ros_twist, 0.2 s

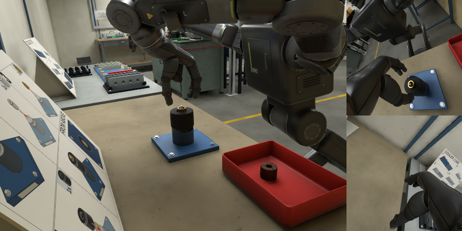R 470 -132 213, 0 0 -100, 100 0 0, 96, tips 15 -12 123, 21 106 124, 4 106 125, -13 107 122, -28 104 102. L 436 250 129, 0 -1 -100, 87 49 0, 57, tips 15 -12 124, 23 -85 126, 5 -83 125, -10 -43 56, -22 -42 51. Camera 545 820 295, -14 -93 -34, -98 17 -7

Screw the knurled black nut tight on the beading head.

right_twist: {linear: {x: 0.000, y: -0.003, z: 0.000}, angular: {x: 0.00, y: 0.00, z: 0.00}}
right_gripper: {position: 0.096}
right_thumb: {thumb_x: 0.000, thumb_y: 0.000, thumb_z: 0.000}
right_index: {index_x: 0.000, index_y: 0.000, index_z: 0.000}
right_middle: {middle_x: 0.000, middle_y: 0.000, middle_z: 0.000}
right_ring: {ring_x: 0.000, ring_y: 0.000, ring_z: 0.000}
right_little: {little_x: 0.000, little_y: 0.000, little_z: 0.000}
left_twist: {linear: {x: -0.109, y: -0.008, z: 0.193}, angular: {x: 0.02, y: 0.02, z: -0.02}}
left_gripper: {position: 0.075}
left_thumb: {thumb_x: 0.000, thumb_y: 0.020, thumb_z: 0.000}
left_index: {index_x: 0.000, index_y: -0.019, index_z: 0.000}
left_middle: {middle_x: 0.003, middle_y: -0.019, middle_z: 0.000}
left_ring: {ring_x: 0.000, ring_y: 0.006, ring_z: 0.015}
left_little: {little_x: 0.003, little_y: 0.008, little_z: 0.023}
